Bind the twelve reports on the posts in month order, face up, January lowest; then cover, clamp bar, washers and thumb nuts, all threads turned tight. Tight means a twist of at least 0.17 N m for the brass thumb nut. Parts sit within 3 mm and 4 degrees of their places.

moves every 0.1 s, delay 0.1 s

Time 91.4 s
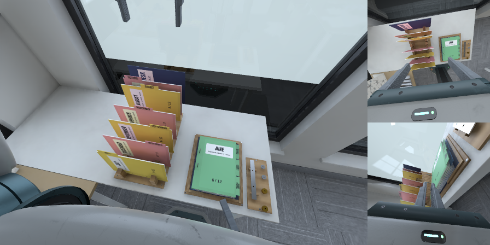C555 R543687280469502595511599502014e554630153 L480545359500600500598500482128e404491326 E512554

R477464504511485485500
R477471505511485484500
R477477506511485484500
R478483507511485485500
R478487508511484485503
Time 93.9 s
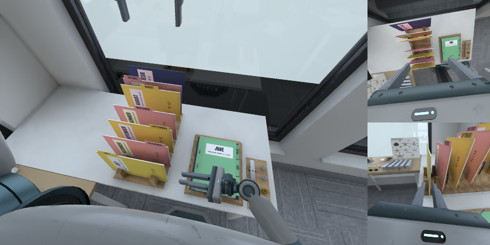C555 R496671298409535520526513596023e600651211 L480545359500600500598500482128e403491325 E512554

R471506509507491490500
R477505506503495495500
R486503502501498498500
R493501500
hold
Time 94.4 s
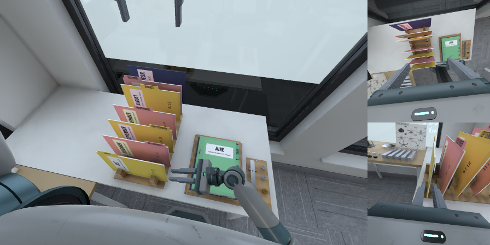C555 R487673301411542514518505598023e594654220 L480545359500600500598500482128e404491325 E512554

hold
R500499500
hold
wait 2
R494502500
R487505502
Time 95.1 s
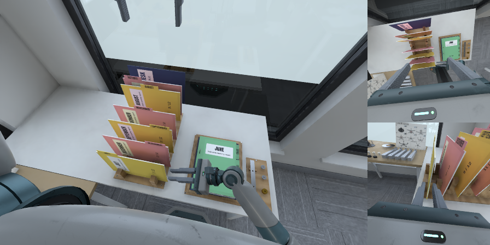C555 R486673301411542514518505598023e593654221 L480545359500600500598500482128e404491325 E512554

R477509505
R471512508
R472511507501500500500
R477509505
R487505502
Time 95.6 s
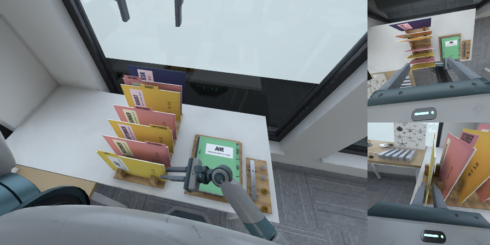C555 R476678304410542514518504598023e584656224 L480545359500600500598500482128e404491325 E512554

hold
hold
R501499499500500500477
hold
hold
hold
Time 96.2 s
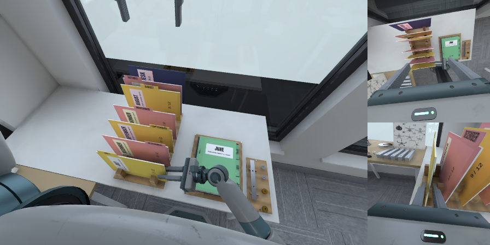C555 R474679304410542515518504598022e582657224 L480545359500600500598500482128e404491325 E512554

hold
hold
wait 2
R509492498
R519484497
R533471494
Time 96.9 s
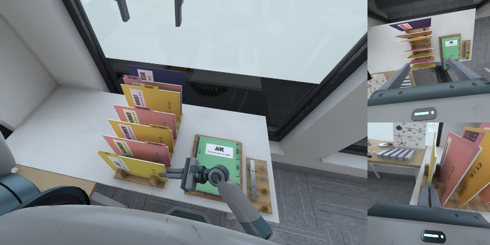C555 R475678304411543514518505598004e583656224 L480545359500600500598500482128e404491325 E512554

R543462493
R551458492
R554459491
R557464490
R559470489
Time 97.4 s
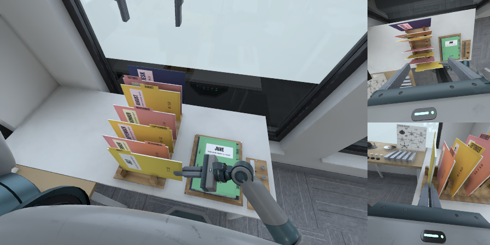C555 R497661301411543514518505598004e602651222 L480545359500600500598500482128e403491325 E512554

R562478488
R563485486
R565491486
R565495487
R565498486e543463472
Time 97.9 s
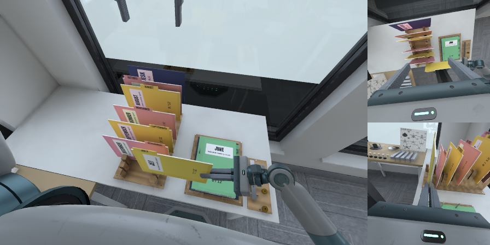C555 R521655297411542514518504598004e621640215 L480545359500600500598500482128e403491325 E512554

R565499486500501501500e537463471
R565499486499502502500e531464469
R562500487497505505500
R551502489494508509500
R536504492492511513500
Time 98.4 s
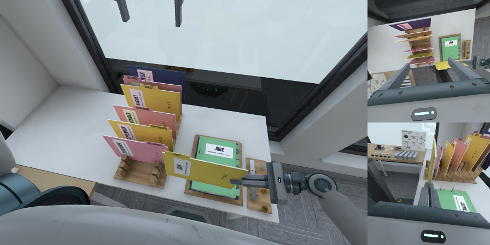C555 R551656291409538517522509597004e638622199 L480545359500600500598500482128e403491325 E512554

R520506496490513515500
R509506498490514516500
R502507499489515516500
R500506499490514516500
R500506499490514516500
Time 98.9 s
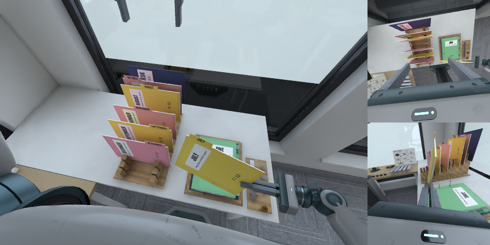C555 R557658291408523530536528589004e634623189 L480545359500600500598500482128e403491325 E512554

R501506500490514516500
R502507500490514516500
R501507500490514516500
R500507500490514516500
R499507500490514516500
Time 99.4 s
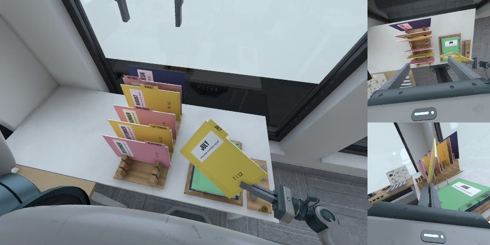C555 R558662291412508547545551574004e623627180 L480545359500600500598500482128e403491326 E512554

R497507501490514517500
R496507501491514517500
R494507502491514516500
R492507502490514516500
R490507503490513516500
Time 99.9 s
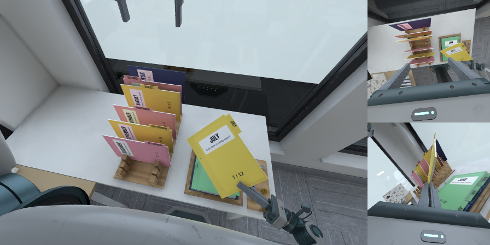C555 R557665292424498565544572554004e609631171 L480545359500600500598500482128e403491326 E512554

R488508502490513516500
R486508503491514516500
R484508503491514516500
R483508503491514516500
R482509503491514516500
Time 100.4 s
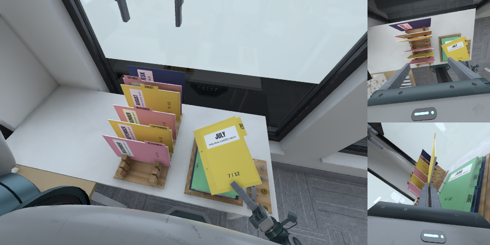C555 R551670294442493582532590530004e590635163 L480545359500600500598500482128e403491326 E512554

R480509503491514516500
R479509504491514516500
R479510504491513515500
R480512504491513515500
R480517503491513516500
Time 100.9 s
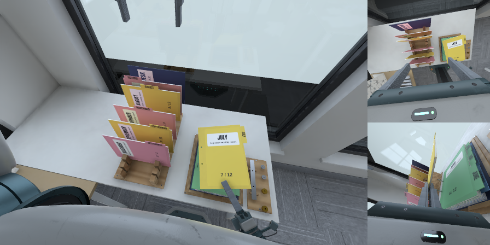C555 R544674296461496592517598512004e573636159 L480545359500600500598500482128e404491326 E512554

R480521502492513515500e440501502
R486521501495509511500e448502506
R492518501498505506500e463502508
R497511500500502502500e482502506
R499506500500501501500e491501504
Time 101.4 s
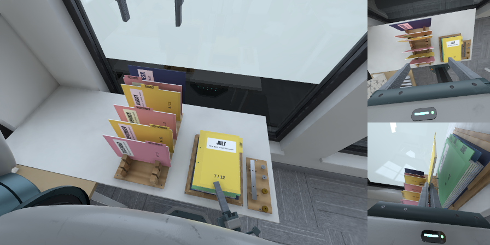C555 R537682297475500597501600500004e552636160 L480545359500600500598500482128e404491326 E512554

Re497501501
R500500499501500500500
hold
hold
R501498499
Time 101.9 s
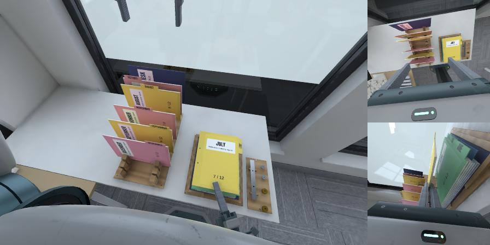C555 R537684297475501597500600499004e550636161 L480544359500600500598500482128e404491326 E512554

hold
hold
R501501499502501500500
R501504499
R501506500
R501507500502500500500
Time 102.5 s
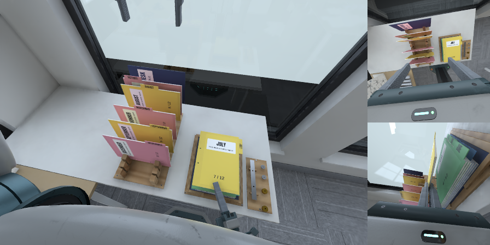C555 R537684297476500597500600500004e549636161 L480544359500600500598500482128e404491326 E512554

R501507499
R501507499
hold
hold
hold
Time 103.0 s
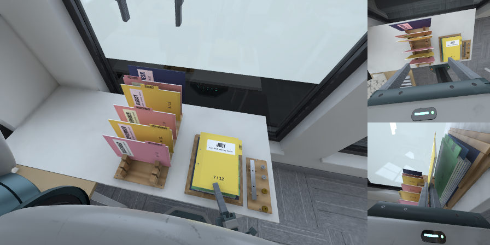C555 R537688297476499597500600501004e548638163 L480545359500600500598500482128e404491326 E512554

hold
R500505499500500499500
R500511499499500498500
R501517499498500498500
R501519499495500497510
hold
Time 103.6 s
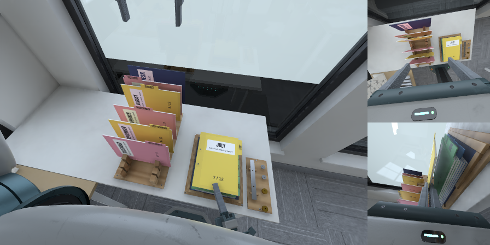C555 R537690297476497597500600503004e547639165 L480544359500600500598500482128e404491326 E512554

R501504499
R502499494
R505499488
R510499479
R514499473
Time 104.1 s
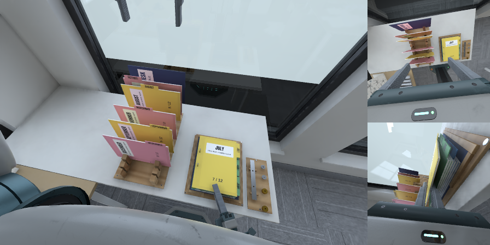C555 R539693295476503597503600498014e548638163 L480545359500600500598500482128e404491326 E512554

R516498470
R516498469
R516497469
R514496471e500487485
R506490480502498497500e496490489
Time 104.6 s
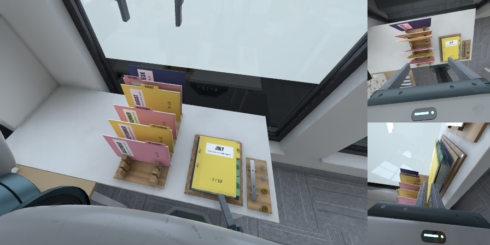C555 R544693284476504597503600497014e551633157 L480544359500600500598500482128e404491326 E512554

R496482491504495494500e498493492
R487470500507491490500e507495493
R481462504509488488500e517496493
R479459510510485486500e525500497
R479462516511485485500e530506503
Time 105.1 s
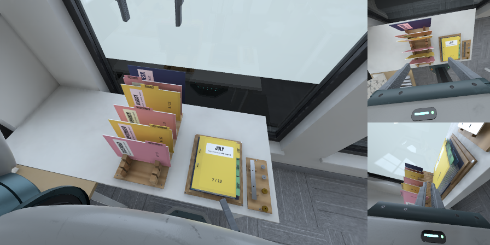C555 R542682280466499594515599506014e555629152 L480545359500600500598500482128e404491326 E512554

R481467524511485484500e535513512
R482471529511485484500e539518520
R483474534511485484500e543522529
R484477538511485484503
R485480541511485485500
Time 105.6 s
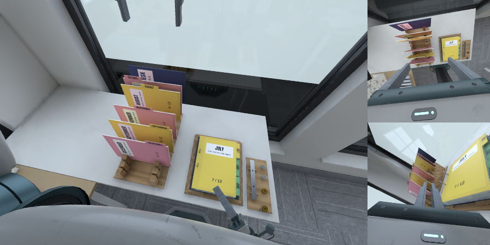C555 R534670290447496585532591525014e567635157 L480544359500600500598500482128e404491326 E512554

R485483543511485484500
R486485545511484484500
R486485546511485484500
R487486547510485484500
R487486546510485484503
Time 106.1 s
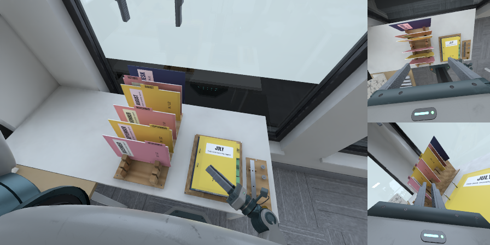C555 R527663309428497570543576548017e587646180 L480545359500600500598500482128e404491326 E512554

R488487546510485484500e536511576
R488487546510485484500
R488487547511485484500
R487487547511485484500
R488487547511485484500
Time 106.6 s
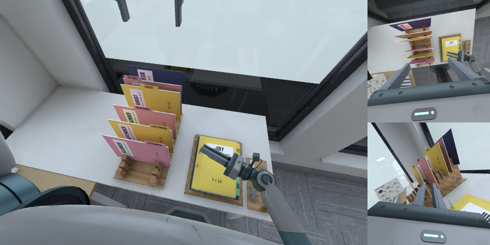C555 R521657329415505552546556569020e602650212 L480544359500600500598500482128e403491325 E512554

R488487547510485484500
R489488547510485483500
R489488547510485483503
R488488547510486484500
R487488547511486484500
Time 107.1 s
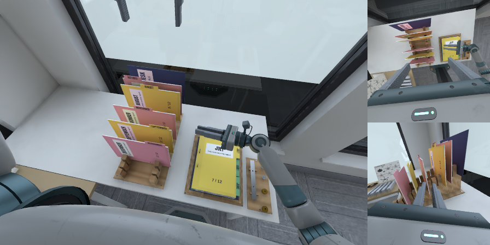C555 R515652352408521532538531587023e606645254 L480544359500600500598500482128e403491325 E512554

R485488547511486484500
R484490547511486484500
R480492544509487485500
R477495538508489487500
R478498527505493491500
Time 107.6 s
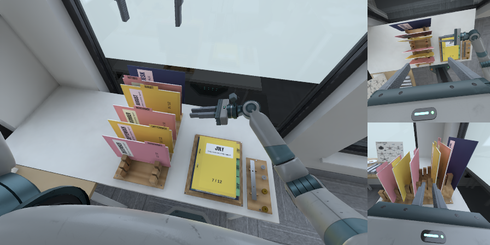C555 R508648370409536519524511596023e601635279 L480544358500600500598500482128e403491325 E512554

R481501515503496495500
R488501505
R493500501
hold
hold
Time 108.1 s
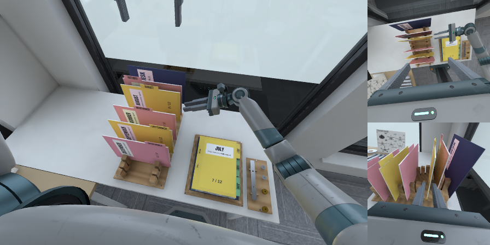C555 R501648378410542514518505598023e594629290 L480544358500600500598500482128e403491324 E512554

hold
R494502501
R487505502
R477509505
R471511506
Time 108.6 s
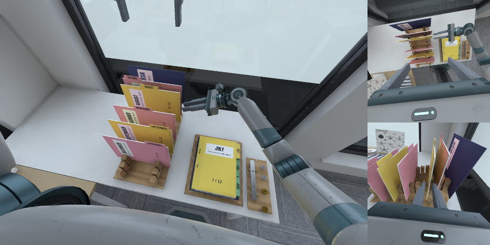C555 R499649379410542514518505598023e592630290 L480544358500600500598500482128e403491325 E512554

R472512507
R477509505
R487505503
hold
hold
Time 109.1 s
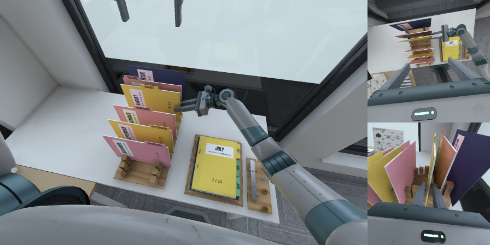C555 R488654381410542514518505598023e583630293 L480545358500600500598500482128e404491324 E512554

R501499498501500500477
hold
hold
hold
hold
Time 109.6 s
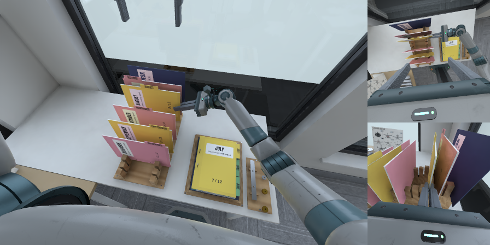C555 R488654381411542514518504598004e583630293 L480544358500600500598500482128e403491325 E512554

hold
R509491498
R519483496
R534470494
R544461493
R552457491
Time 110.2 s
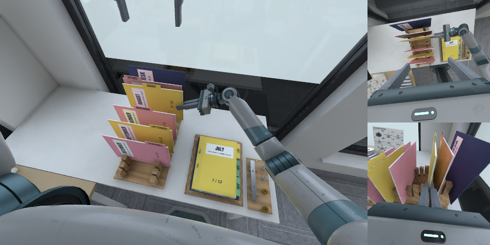C555 R493650380411544514518504598004e588629293 L480545358500600500598500482128e404491324 E512554

R556458490
R559463489
R561469489
R563476488
R565484486
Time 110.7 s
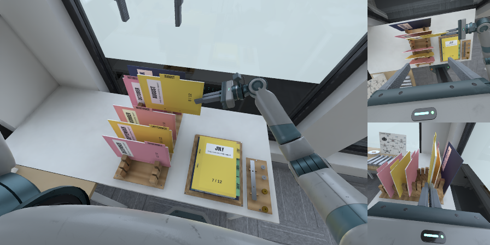C555 R519634376411543514518504598004e609624288 L480544358500600500598500482128e403491324 E512554

R566490485
R566494486
R566497486
R566499485499501501500
R564501481498503503500
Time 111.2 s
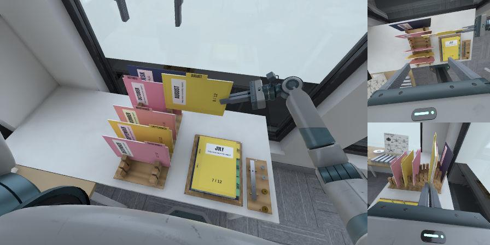C555 R545631372411543514518504598004e621621280 L480544358500600500598500482128e403491325 E512554

R559503476497505506500
R545507470494509510500
R530511467492512514500
R512514466490513516500
R502515467490513516500
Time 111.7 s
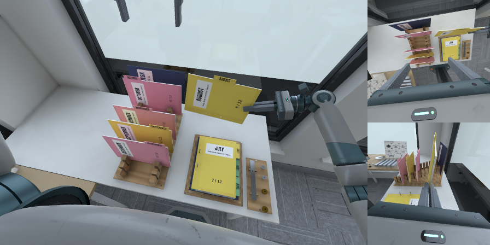C555 R568634361408533522528515595004e632624259 L480544358500600500598500482128e403491325 E512554

R496516468490513516500
R494516469490514516500
R495516468490514517500
R495515468490514517500
R495516468490513517500
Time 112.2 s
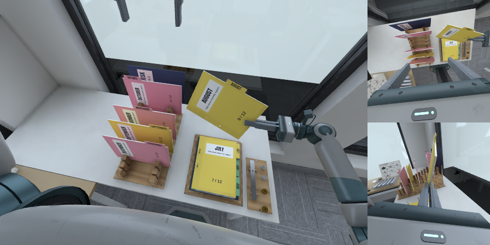C555 R568641349409518536541535584004e631632239 L480544358500600500598500482128e403491325 E512554

R494516469490513517500
R494517470490513517500
R493516470490514517500
R491516470490513516500
R488517470490513516500
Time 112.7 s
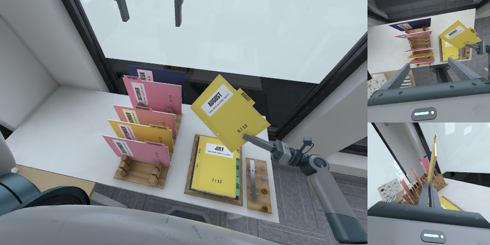C555 R566649335417503555545561565004e621640210 L480544359500600500598500482128e403491325 E512554

R487517471491513516500
R485518471491514516500
R484517471491514516500
R481518471490514516500
R479518472490513517500
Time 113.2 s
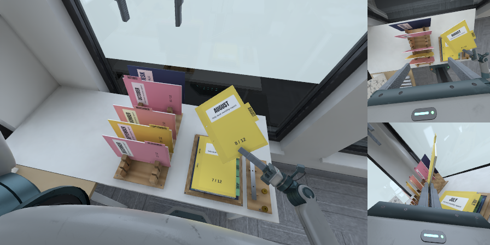C555 R561656324429496571542578547004e608643193 L480544359500600500598500482128e403491325 E512554

R478518472491514517500
R476518473491513516500
R474519473491513516500
R473519473491513516500
R473520473491513516500
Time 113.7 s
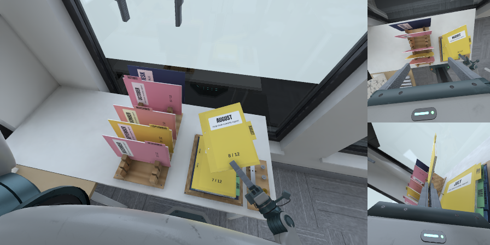C555 R552665313447493585529593525004e586643174 L480544359500600500598500482128e403491326 E512554

R473521472491514516500
R473523472491513516500
R475526474492513515500
R478529477492511513500
R484526483495508509500
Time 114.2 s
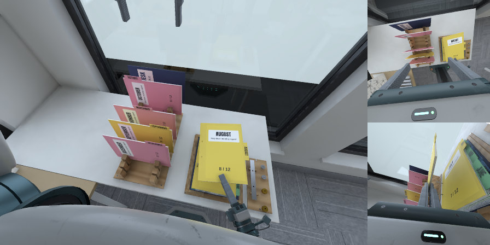C555 R542675301467497595509599506004e558638162 L480544359500600500598500482128e404491326 E512554

R491520489497505505500
R497511495
R499506498
hold
hold
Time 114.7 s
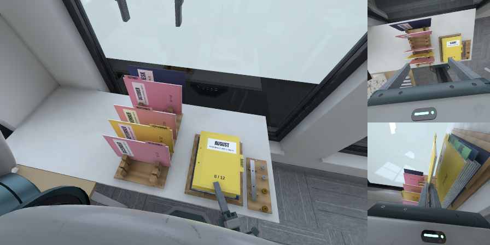C555 R537683297475501597500600500004e546636161 L480545359500600500598500482128e404491326 E512554

hold
R500501500
R500504500502500501500
R500506500
R500507500
R500507500
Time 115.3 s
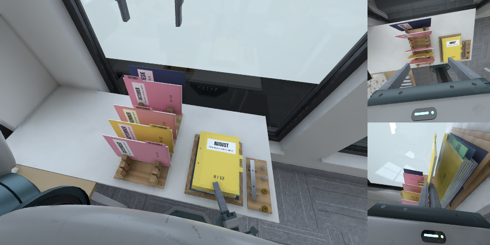C555 R537685297475499597499600500004e545637163 L480545359500600500598500482128e404491326 E512554

R500506499
R500504499
hold
hold
hold
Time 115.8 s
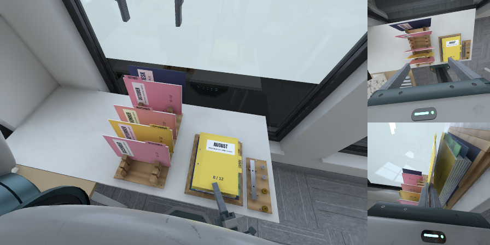C555 R537688297475500597500600500004e545638164 L480545359500600500598500482128e404491326 E512554

R501504499500500499500
R501509499499500498500
R501513499499500497500
R500513499498500498510
R500507499
R500501498499500499500
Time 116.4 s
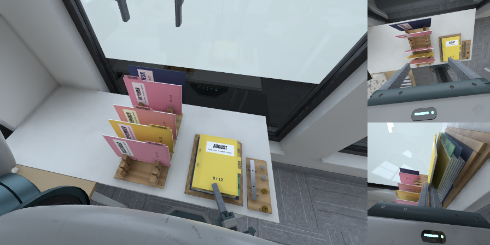C555 R537692297475503597502600498014e545638165 L480545359500600500598500482128e404491326 E512554

R502499494
R505499488
R510499480
R514499473
R516498468
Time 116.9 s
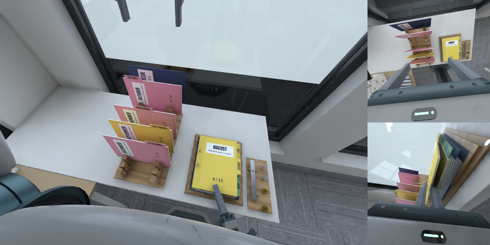C555 R539692293475504597503600497015e546636161 L480545359500600500598500482128e404491326 E512554

R517498467
R516498468
R514497471
R506491480502498498500
R497483491504495495500
